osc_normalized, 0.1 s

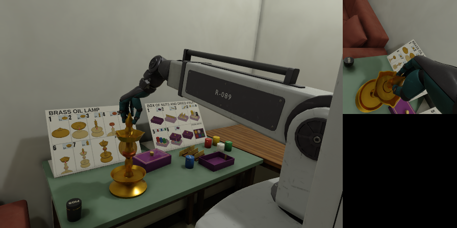R 652 132 285, 1 1 -100, 76 65 1, 22, tips 15 29 122, 21 67 123, 4 65 123, -12 60 119, -28 62 108. Base. Camera -84 381 493, 84 -49 -22, -49 -87 6

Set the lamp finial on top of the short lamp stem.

[0.002, 0.002, -0.028, -0.008, -0.013, 0.000, 0.84, 0.000, 0.000, 0.000, 0.000, 0.000, 0.000, 0.000, 0.000, 0.000, 0.000, 0.000, 0.000, 0.000, 0.000, 0.000, 0.000, 0.000, 0.000]
